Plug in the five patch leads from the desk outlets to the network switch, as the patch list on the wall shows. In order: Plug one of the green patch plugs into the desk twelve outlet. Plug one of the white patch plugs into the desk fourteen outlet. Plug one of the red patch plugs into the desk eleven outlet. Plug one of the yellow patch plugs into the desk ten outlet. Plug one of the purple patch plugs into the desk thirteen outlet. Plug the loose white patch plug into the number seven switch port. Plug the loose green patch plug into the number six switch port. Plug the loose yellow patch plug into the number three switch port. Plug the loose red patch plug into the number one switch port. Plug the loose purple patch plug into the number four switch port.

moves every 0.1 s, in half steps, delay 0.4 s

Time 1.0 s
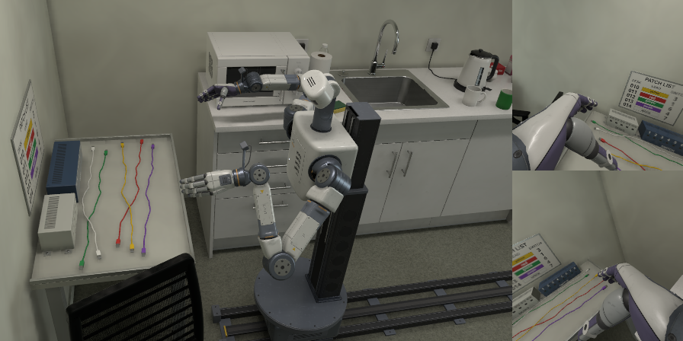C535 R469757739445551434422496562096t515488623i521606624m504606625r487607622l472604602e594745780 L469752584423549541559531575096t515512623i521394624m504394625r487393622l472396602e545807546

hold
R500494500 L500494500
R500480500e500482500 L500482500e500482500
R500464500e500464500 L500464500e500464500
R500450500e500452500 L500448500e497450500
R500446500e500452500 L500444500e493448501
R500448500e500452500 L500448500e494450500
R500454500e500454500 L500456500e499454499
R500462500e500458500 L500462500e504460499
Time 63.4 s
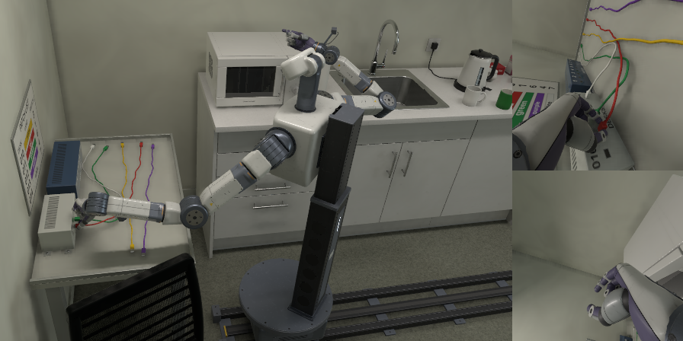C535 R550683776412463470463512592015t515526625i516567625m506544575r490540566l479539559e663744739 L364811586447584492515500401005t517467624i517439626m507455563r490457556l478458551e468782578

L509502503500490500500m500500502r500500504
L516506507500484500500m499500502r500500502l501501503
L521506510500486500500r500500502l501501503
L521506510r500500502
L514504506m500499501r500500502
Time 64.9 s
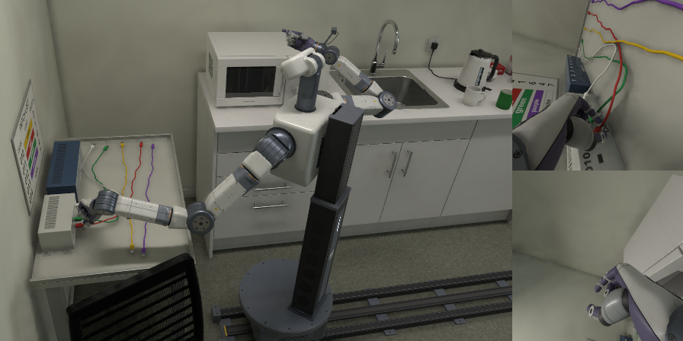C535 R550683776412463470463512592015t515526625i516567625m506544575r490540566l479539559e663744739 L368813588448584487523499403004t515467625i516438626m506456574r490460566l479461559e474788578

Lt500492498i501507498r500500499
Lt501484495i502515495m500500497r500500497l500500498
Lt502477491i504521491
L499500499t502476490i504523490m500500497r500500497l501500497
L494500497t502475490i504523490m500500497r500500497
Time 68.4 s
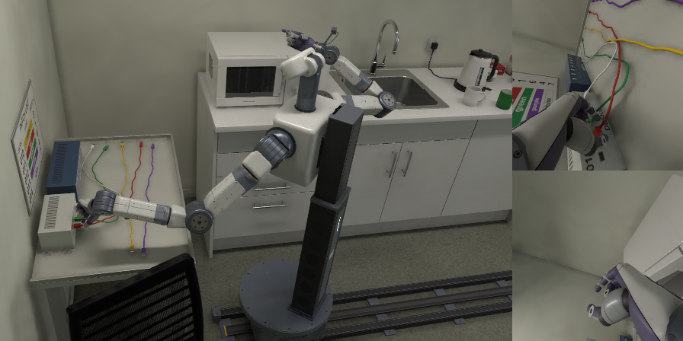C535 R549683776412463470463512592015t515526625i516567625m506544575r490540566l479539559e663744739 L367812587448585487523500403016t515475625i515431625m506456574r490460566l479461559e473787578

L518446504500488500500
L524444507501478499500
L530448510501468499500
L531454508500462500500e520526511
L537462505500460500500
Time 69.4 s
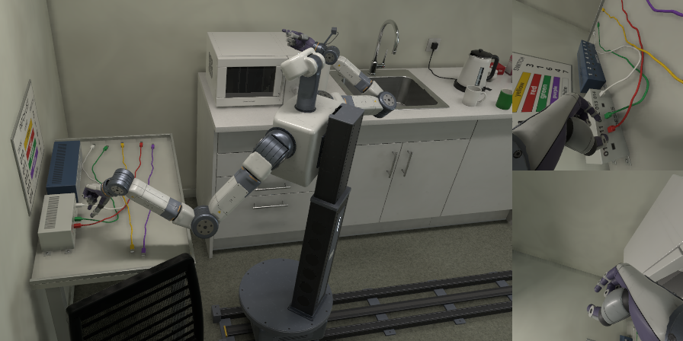C535 R550683776412463470463512592015t515526625i516567625m506544575r490540566l479539559e663744739 L377796589454585473551500414016t515475625i515431625m506456574r490460566l479461560e478792578

L549514487500460500500
L548512485499460499500e531528525
L548514485499460499500
L547514484501458499500
L547516484500458500500
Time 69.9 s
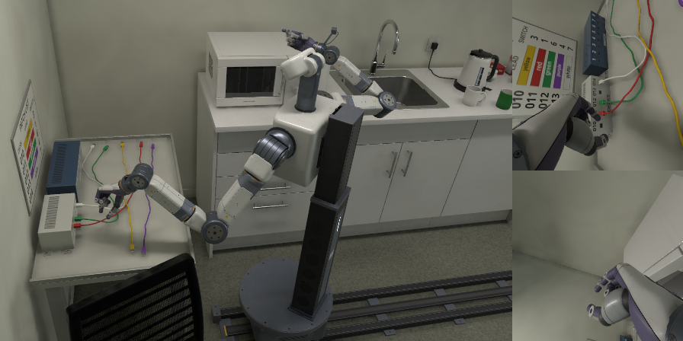C535 R550683776412463470463512592015t515526625i516567625m506544575r490540566l479539559e663744739 L390796585467585459578500437016t515475625i515432625m506456574r490460566l479461560e487800580

L547520484500460500500
L542526486499460499500
L538532484500460497500
L531538486500460497500
L524542484500460500500
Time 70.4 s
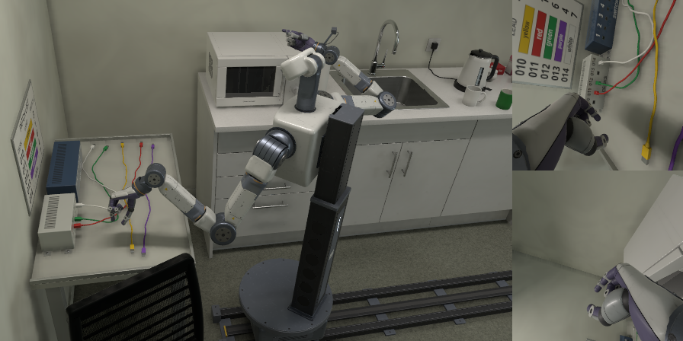C535 R550683776412463470463512592015t515526625i516567625m506544575r490540566l479539559e663744739 L401799581481585451594501465016t515475625i515432625m506456574r490460566l479461560e495807586

L517548486500460500500
L511552489500462500500
L506548491500470500500
L501540493499482499500
L500524494499492499500
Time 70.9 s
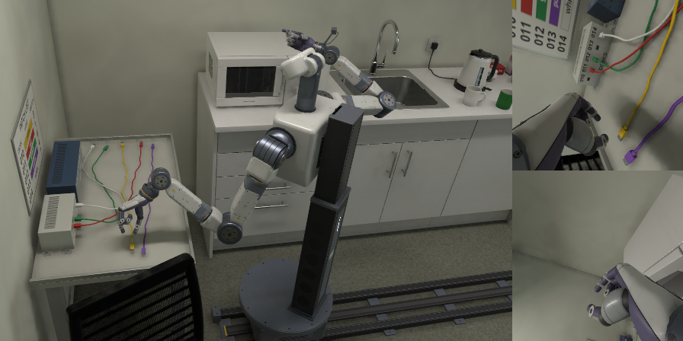C535 R550683776412463470463512592015t515526625i516567625m506544575r490540566l479539559e663744739 L411808577501586448600500503016t515475625i515432625m506456574r490460566l479461560e501811593

hold
hold
L500500500
hold
L500506500
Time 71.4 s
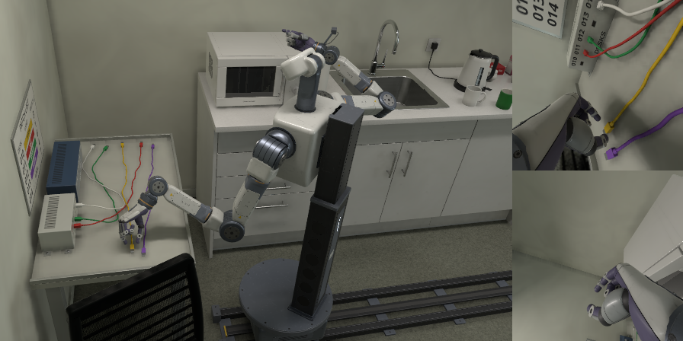C535 R550683776412463470463512592015t515526625i516567625m506544575r490540566l479539559e663744739 L413818575512585449598500521016t515475625i515432625m506456574r490460566l479461560e504812597

L501516499500498503500
L501522499
L501524499
L499516499
hold
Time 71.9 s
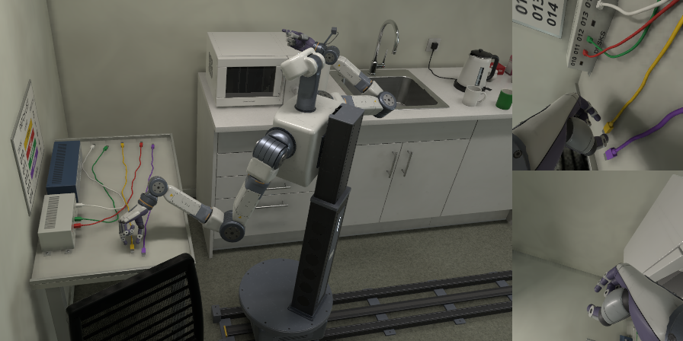C535 R550683776412463470463512592015t515526625i516567625m506544575r490540566l479539559e663744739 L413818575511585449598500521016t515475625i515432625m506456574r490460566l479461560e504813597

L500502500
hold
hold
Lt500494500i500505500
hold
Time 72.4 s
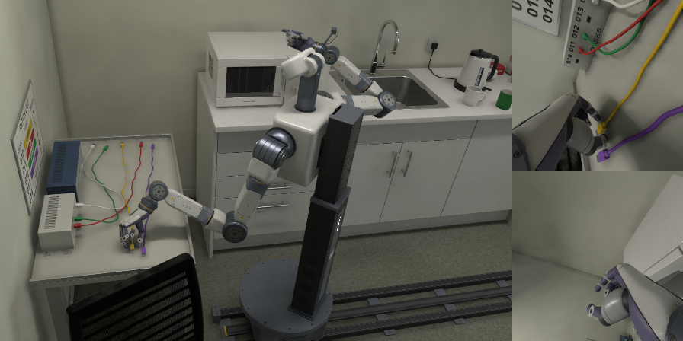C535 R550683776412463470463512592015t515526625i516567625m506544575r490540566l479539559e663744739 L413823575511586449597501522016t515475625i515432625m506456574r490460566l479461560e506813597

Lt500494500i500505500
Lt500495500i500505500
Lt500495500i500505500
Lt500495500i501506500
Lt500499500i500503500
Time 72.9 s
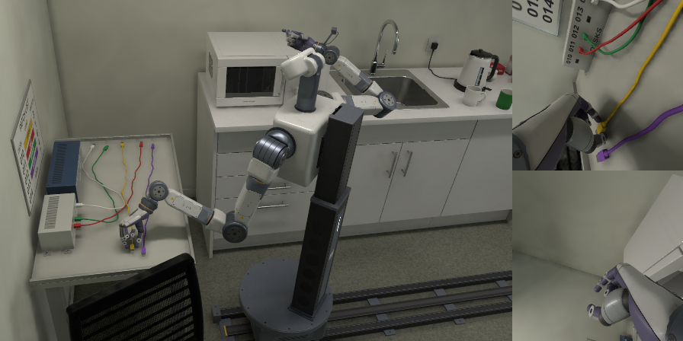C535 R550683776412463470463512592015t515526625i516567625m506544575r490540566l479539559e663744739 L413823575511586449598501522009t515470625i516436626m506456574r490460566l479461560e506813597

Lt501491497i502510497m500500499r500500499l500500499
Lt502482493i503518493m500500497r500500497l501500497
Lt502475489i504524489
Lm500500497r500500497
Lt503476490i503524489m500500497r500500497l501499497
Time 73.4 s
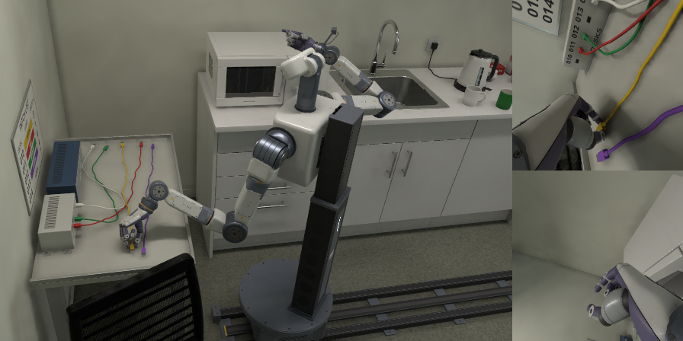C535 R550683776412463470463512592015t515526625i516567625m506544575r490540566l479539559e663744739 L413823575511586449598501522003t515466625i516440626m506456574r490460566l479461560e506813597

L500492503501502499500m500500497
L499476504501506499500t507477491m500500497r500500497
L497456506500516500500m500500497r500500497l500500498
L500446508500528500500
L501444510500538500500t507476491m500500497r500499497l500500498
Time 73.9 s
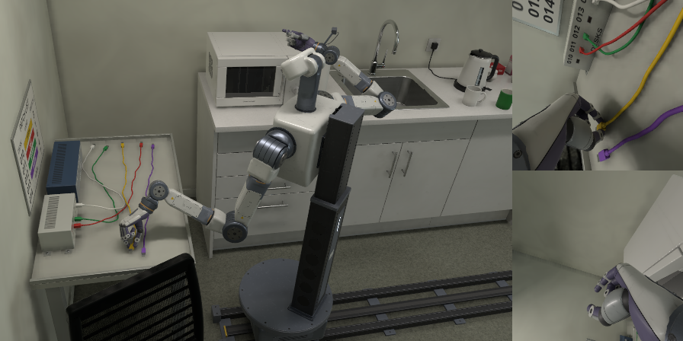C535 R550683776412463470463512592015t515526625i516567625m506544575r490540566l479539559e663744739 L413822575511586449598501522000t512464624i519441626m506456570r490460562l479460556e506813597

L500444508500542500500
L493448507501542499500m500500497l500499499
L486448506501542499500
L476454507503540500500t505475490i503523490m500499498r499499499l500499499
L468460507501540501500
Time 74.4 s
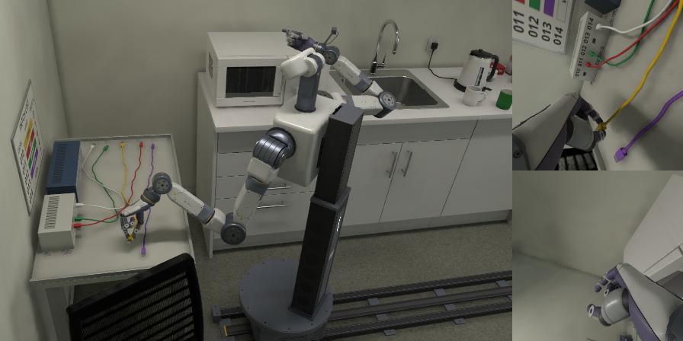C535 R550683776412463470463512592015t515526625i516567625m506544575r490540566l479539559e663744739 L413811577500586448600500501001t515464624i517441626m506456566r490459558l479460553e505812594

L459468505501542501500
L455476503500542500500t502475490r500499499l500499499
L451484502501542499500
L448490502501542499500
L448492502503542500500
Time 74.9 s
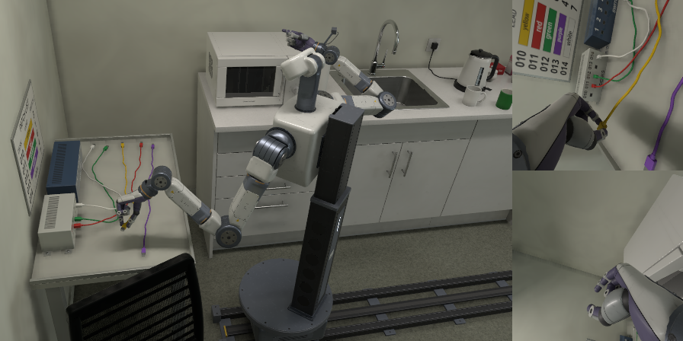C535 R550683776412463470463512592015t515526625i516567625m506544575r490540566l479539559e663744739 L407800579482586452594500466001t518465625i516441625m507455563r490458557l478459551e500809585

L448492502501542501500
L449496500501540501500
L448502499501542501500t500476490r500499500
L448512499501542501500
L450520496501540501500e466468492
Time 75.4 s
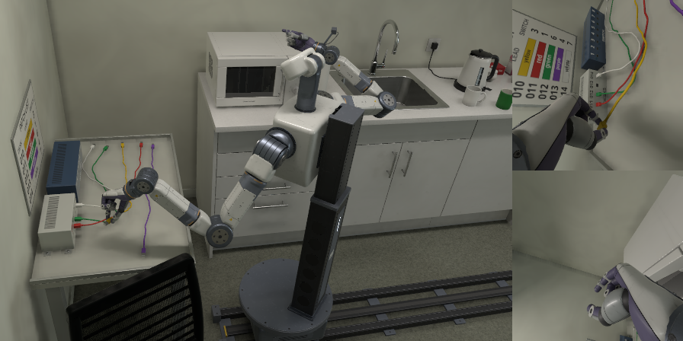C535 R550683776412463470463512592015t515526625i516567625m506544575r490540566l479539559e663744739 L393796580467586462576500435001t518464625i516441625m507455563r490458556l478458550e491802577

L458530495500542500500e467470493
L465538493501542499500
L469546492500538500500
L470552490501532501500
L472548492501522501500
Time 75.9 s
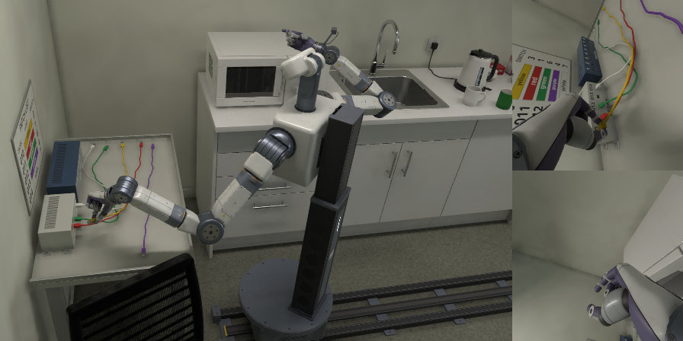C535 R550683776412463470463512592015t515526625i516567625m506544575r490540566l479539559e663744739 L380798580456586476548501412001t517464624i516441625m507455563r490457556l478458550e483793572

L472534492
L477518495
hold
hold
Lt500476490i505524489
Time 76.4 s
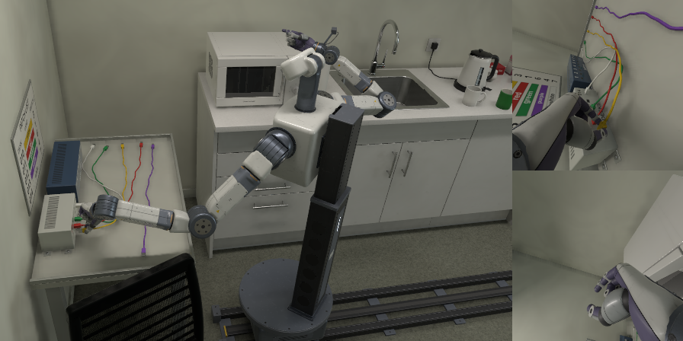C535 R550683776412463470463512592015t515526625i516567625m506544575r490540566l479539559e663744739 L372810578451587490523502403001t517464624i516441625m507455563r490457556l478458550e476787571

hold
hold
hold
hold
hold
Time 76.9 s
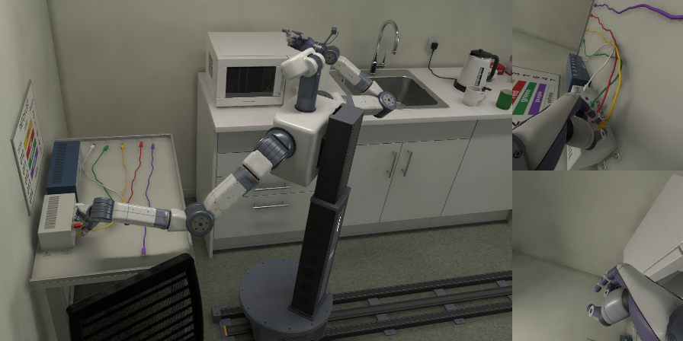C535 R550683776412463470463512592015t515526625i516567625m506544575r490540566l479539559e663744739 L370811578451587490523502403001t517464624i516441625m507455563r490457556l478458550e473785572

L499502499497506500500
L497502497497512500500
L496500496497514500500
L499500496497514500500t499476490
L500500497497510500500
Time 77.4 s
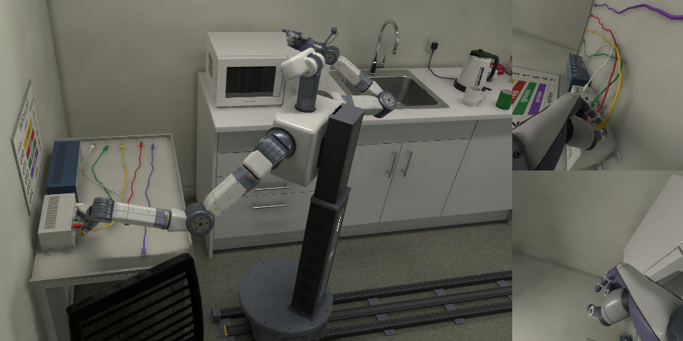C535 R550683776412463470463512592015t515526625i516567625m506544575r490540566l479539559e663744739 L370811578451587490523502403001t517464624i516441625m507455563r490457556l478458550e473785572

hold
hold
hold
hold
Lt504477490
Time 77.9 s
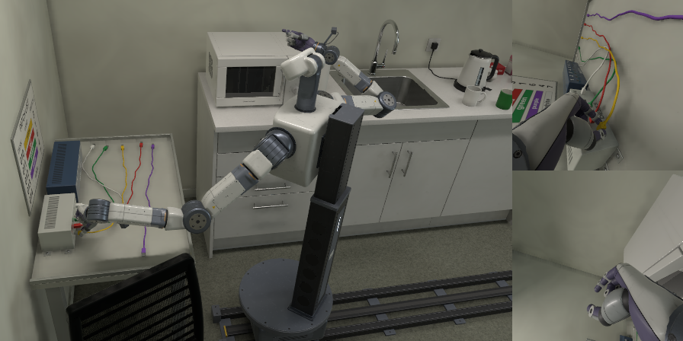C535 R550683776412463470463512592015t515526625i516567625m506544575r490540566l479539559e663744739 L369812577450586493513499401001t514464624i516441625m507455563r490457556l478458550e471782572

hold
hold
L501502499504484499500
L503504500507472499500
L503502500507476499500
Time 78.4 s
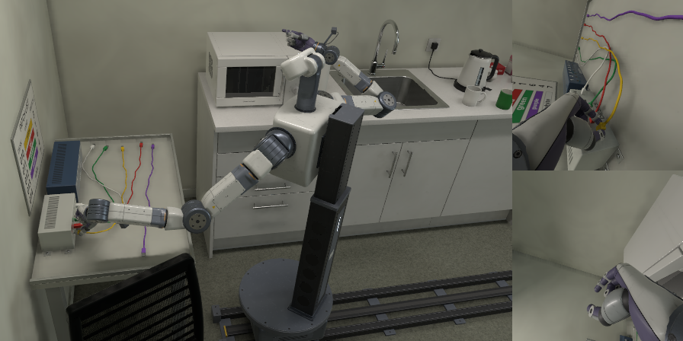C535 R550683776412463470463512592015t515526625i516567625m506544575r490540566l479539559e663744739 L369811577450586493512499401001t513464624i516441625m507455563r490457556l478458550e471781572

hold
L500500500t505476491
hold
hold
hold
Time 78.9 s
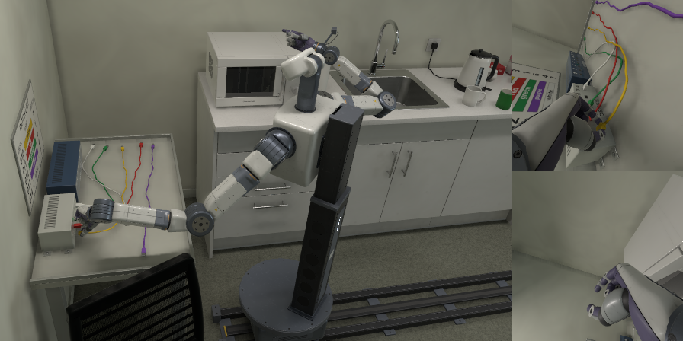C535 R550683776412463470463512592015t515526625i516567625m506544575r490540566l479539559e663744739 L370812577452587489526503403001t513464624i516441625m507455563r490457556l478458550e474785572

L500498500501500501500
hold
L497498500504500501500
L494498500
L493500499
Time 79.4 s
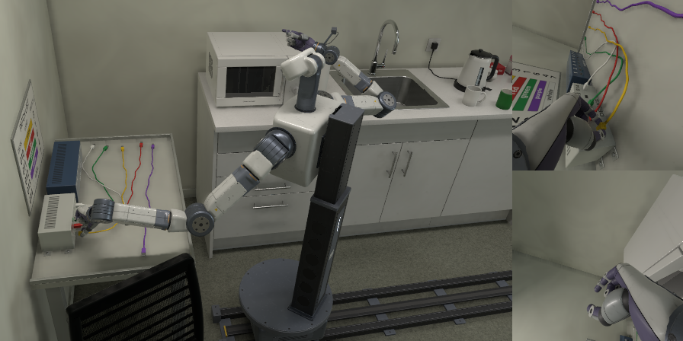C535 R550683776412463470463512592015t515526625i516567625m506544575r490540566l479539559e663744739 L370812577452587489526503403001t514465624i516441625m507455563r490457556l478458550e474785572

L493500499
L493500499
L491498497
L493500496
L491500494
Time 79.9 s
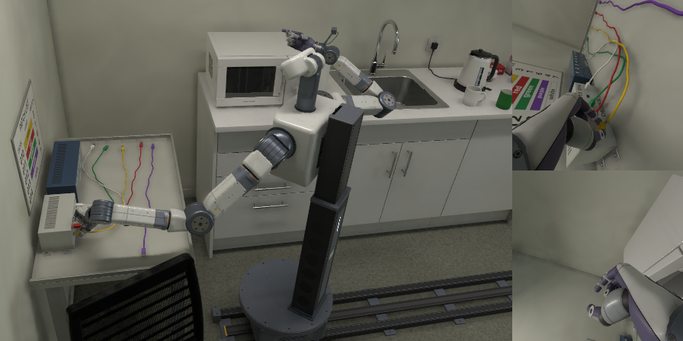C535 R550683776412463470463512592015t515526625i516567625m506544575r490540566l479539559e663744739 L369812577451587491526505404001t514465624i516441625m507455563r490457556l478458550e473784572

L489502494
L486502494
L500502500
hold
hold
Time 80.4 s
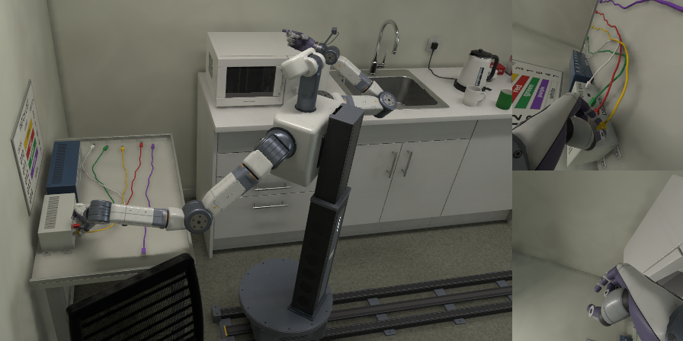C535 R550683777412463470463512592015t515526625i516567625m506544575r490540566l479539559e663744739 L367811577451587492526505403001t515465624i516442625m507455563r490457556l478458550e471783573

Lt505475490i504523490
hold
hold
hold
L503500500t503482494i500518493
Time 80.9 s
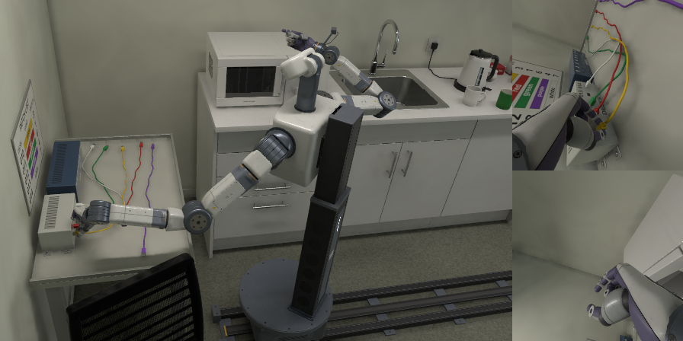C535 R549683776412463470463512592015t515526625i516567625m506544575r490540566l479539559e663744739 L367812577451587491526505404001t514465624i516442625m507455563r490457556l478458550e471783573

Lt500495499i499505499
L501500501t500501500i500499500
L500500500t500504500i501497500
Lt501506499i501495499m500500501
Lt500507499i499494499m500501505r500501502l500501501
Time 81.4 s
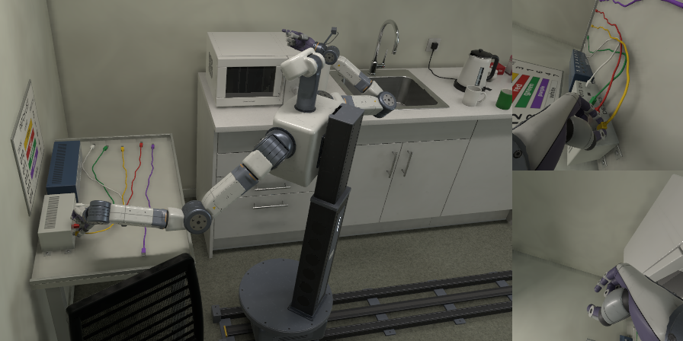C535 R549683776412463470463512592015t515526625i516567625m506544575r490540566l479539559e663744739 L367812576451587491526505404001t515465624i518441626m506455563r490457556l478458550e471783573

Lt500505500i497496500m500502507r500502506l501502505
Lt500502500m500502508r500502504l501503505
L501500501499500501500i498500500m500500506r500502507l501502506
L507502504492504503500t500499500i499501500m500499504
L514504508489506503500m500500502r500501505l500500503
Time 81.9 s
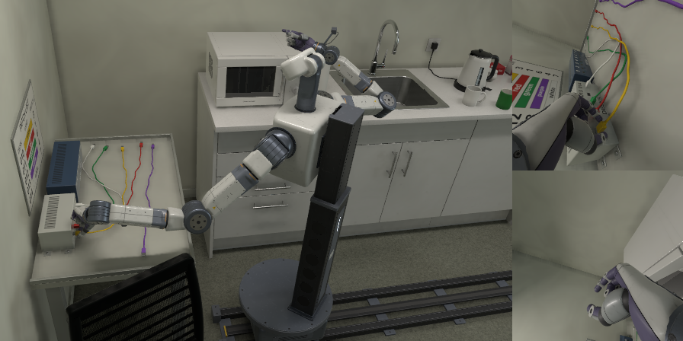C535 R550683776412463470463512592015t515526625i516567625m506544575r490540566l479539559e663744739 L367812576451587491526505404010t516470624i519436625m506456564r490457556l478458551e471783573

L518506510m500500502r500500502
L517506508l500500502
L510504504499500501500
hold
L501500499500500500500
